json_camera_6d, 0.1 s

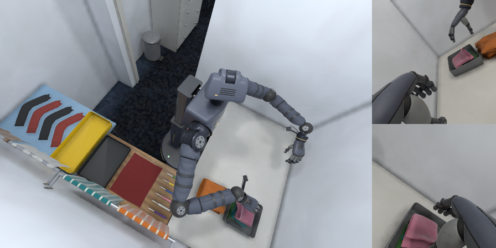R 382 479 1031, 7 43 90, 89 39 -25, 90, tips 15 -6 124, 21 99 125, 4 99 125, -12 100 122, -27 99 105. L 683 219 1122, -18 60 78, 18 -76 63, 55, tips 15 -12 124, 21 -81 125, 4 -82 125, -13 -82 122, -28 -84 109. Base. Camera 2085, 12 -37 -92
{"right": {"position": [0.382, 0.479, 1.031], "rotation": [0.460, -0.815, 0.352, 0.885, 0.391, -0.252], "gripper": 0.090, "thumb": [0.015, -0.006, 0.124], "index": [0.021, 0.099, 0.125], "middle": [0.004, 0.099, 0.125], "ring": [-0.012, 0.100, 0.122], "little": [-0.027, 0.099, 0.105]}, "left": {"position": [0.683, 0.219, 1.122], "rotation": [-0.967, -0.253, -0.026, 0.181, -0.756, 0.629], "gripper": 0.055, "thumb": [0.015, -0.012, 0.124], "index": [0.021, -0.081, 0.125], "middle": [0.004, -0.082, 0.125], "ring": [-0.013, -0.082, 0.122], "little": [-0.028, -0.084, 0.109]}, "base": [0.000, 0.000, 0.000]}

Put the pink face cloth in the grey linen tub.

{"right": {"position": [0.383, 0.452, 1.028], "rotation": [0.452, -0.827, 0.334, 0.884, 0.368, -0.288], "gripper": 0.090, "thumb": [0.015, -0.006, 0.124], "index": [0.021, 0.099, 0.125], "middle": [0.004, 0.099, 0.125], "ring": [-0.012, 0.099, 0.121], "little": [-0.027, 0.100, 0.105]}, "left": {"position": [0.683, 0.219, 1.123], "rotation": [-0.967, -0.253, -0.026, 0.181, -0.756, 0.629], "gripper": 0.055, "thumb": [0.015, -0.012, 0.124], "index": [0.021, -0.081, 0.125], "middle": [0.004, -0.082, 0.125], "ring": [-0.013, -0.081, 0.121], "little": [-0.027, -0.084, 0.109]}, "base": [0.000, 0.000, 0.000]}
